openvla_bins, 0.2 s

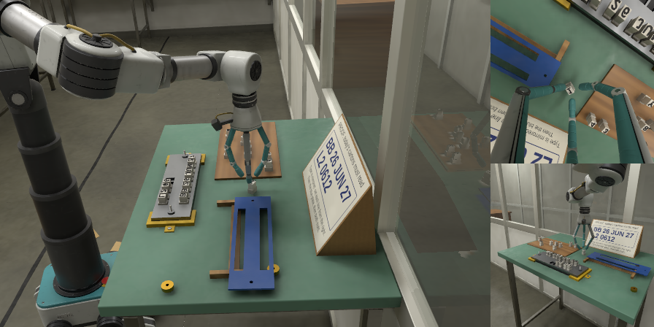R 10 30 1195, 5 86 50, -1 -50 87, 31, tips 0 -22 199, 19 11 199, -19 11 199. Base. Camera 680, -5 -86 -50

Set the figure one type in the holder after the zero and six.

130 138 135 128 128 128 45 128 128 128 128 128 128 128 128 128 128 128 128
